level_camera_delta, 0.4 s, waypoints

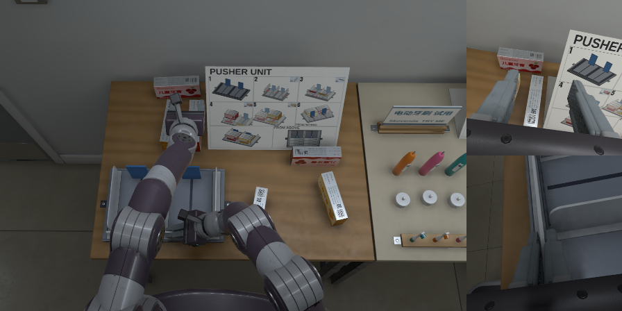R -183 1393 323, -78 63 1, 0 -1 100, 9. L -120 1137 614, 0 57 82, 100 0 -1, 62. Base. Camera 2254, 0 92 38, 100 0 0

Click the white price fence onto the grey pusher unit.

R500499500501500501521 L500499499500500500500 B500500500
